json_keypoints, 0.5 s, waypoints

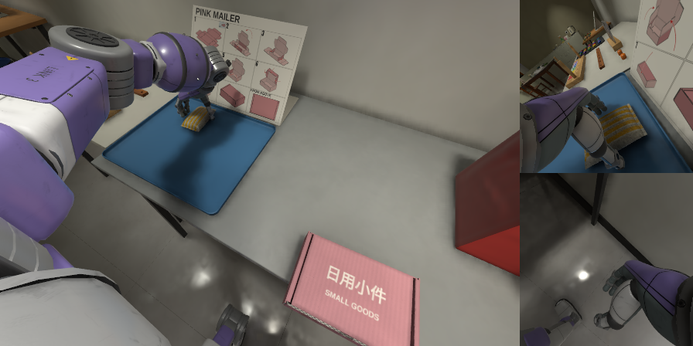R 28 -304 437, -10 60 -80, 13 -78 -61, 45, tips 15 17 124, 21 77 125, 4 77 125, -13 77 122. L 555 536 791, 0 0 -100, 20 -98 0, 88, tips 15 5 124, 21 -98 125, 4 -98 125, -12 -98 122. Base. Head 32 54. Camera 162 38 1255, 50 30 -81, 52 -85 0
{"right": {"points": [40.6, -375.4, 532.4, 23.8, -278.2, 456.7, 32.4, -329.2, 417.2], "thumb": [15.2, 16.7, 124.2], "index": [21.2, 76.9, 125.0], "middle": [4.2, 76.8, 125.3], "ring": [-12.6, 77.3, 121.5]}, "left": {"points": [555.1, 536.1, 910.9, 565.7, 483.2, 790.9, 544.4, 589.1, 790.9], "thumb": [15.2, 4.8, 124.3], "index": [20.9, -98.5, 125.4], "middle": [3.9, -98.1, 125.4], "ring": [-12.4, -98.5, 121.9]}, "base": [0.0, 0.0, 0.000], "head": [0.551, 0.950]}

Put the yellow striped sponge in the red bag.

{"right": {"points": [40.5, -375.4, 532.4, 23.7, -278.3, 456.6, 32.4, -329.3, 417.2], "thumb": [15.3, 16.8, 124.2], "middle": [4.3, 76.5, 125.1], "ring": [-12.5, 77.2, 121.5]}, "left": {"points": [555.0, 535.7, 900.0, 565.6, 484.0, 779.9, 544.7, 587.8, 780.1], "thumb": [15.2, 2.3, 124.3], "index": [20.9, -96.4, 125.4], "middle": [3.9, -96.2, 125.4], "ring": [-12.3, -97.1, 121.9]}, "base": [-0.1, -0.1, 0.000]}
